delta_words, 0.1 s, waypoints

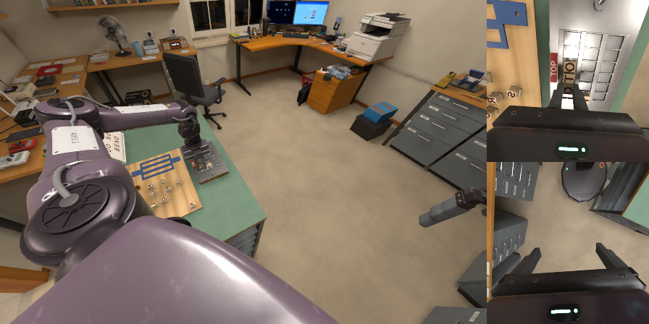R 370 281 69, 0 100 0, -82 0 58, 110. L -211 610 501, 0 100 0, 89 0 45, 18. Base. Head 35 50. Camera 661, 0 77 64, 100 0 0

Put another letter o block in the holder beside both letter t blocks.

R right 0 tipaway 0 L down 2 ccw 1 close 8 B501500500 E496500
